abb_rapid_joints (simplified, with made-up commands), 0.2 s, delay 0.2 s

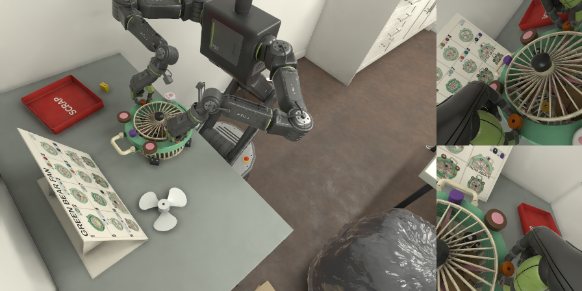R joints 99 24 -98 110 63 -99 114, 477 -78 133, -1 0 -100, 87 -49 0, 11, tips 15 28 125, 15 64 126, 6 43 74, -10 40 66, -22 39 60. L joints 78 51 -72 109 72 -66 22, 504 149 135, 0 0 -100, -80 60 0, 11, tips 15 -28 124, 16 -66 125, 6 -43 74, -10 -40 66, -21 -39 59. Torso joints 360. Base. Camera 954 626 962, -51 -34 -79, -67 74 12
T_ROB_R: MoveAbsJ [98.8,24.0,-97.6,110.4,62.8,-99.3,114.0], v10, fine, tool0;
T_ROB_R: g_MoveTo 11.2;
T_ROB_R: Set_thumb [14.9,27.6,124.8];
T_ROB_R: Set_index [15.3,64.5,126.1];
T_ROB_R: Set_middle [6.0,43.2,74.1];
T_ROB_R: Set_ring [-9.6,39.7,66.0];
T_ROB_R: Set_little [-21.6,39.3,59.9];
T_ROB_L: MoveAbsJ [77.9,50.7,-72.0,109.0,72.4,-65.7,21.7], v10, fine, tool0;
T_ROB_L: g_MoveTo 11.1;
T_ROB_L: Set_thumb [14.6,-28.5,124.1];
T_ROB_L: Set_index [15.6,-65.8,125.4];
T_ROB_L: Set_middle [5.8,-43.5,74.5];
T_ROB_L: Set_ring [-9.6,-40.2,66.1];
T_ROB_L: Set_little [-21.5,-38.6,59.2];
Set_torso [360.3];
Set_base [0.0,0.0,0.0];

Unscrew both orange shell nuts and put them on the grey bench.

T_ROB_R: MoveAbsJ [99.4,36.9,-98.6,117.3,59.6,-73.8,77.6], v300, fine, tool0;
T_ROB_R: g_MoveTo 0.0;
T_ROB_R: Set_thumb [15.3,37.6,122.7];
T_ROB_R: Set_index [16.1,53.5,123.4];
T_ROB_R: Set_middle [6.0,43.3,71.3];
T_ROB_R: Set_ring [-9.6,39.7,63.1];
T_ROB_R: Set_little [-20.6,39.3,58.0];
T_ROB_L: MoveAbsJ [79.6,43.6,-74.7,115.1,51.8,-87.4,69.3], v150, fine, tool0;
T_ROB_L: g_MoveTo 0.0;
T_ROB_L: Set_thumb [15.8,-37.8,122.1];
T_ROB_L: Set_index [16.6,-58.8,123.4];
T_ROB_L: Set_middle [5.9,-43.5,70.4];
T_ROB_L: Set_ring [-9.6,-40.2,62.2];
T_ROB_L: Set_little [-20.5,-39.6,56.2];
Set_base [0.0,0.1,0.0];
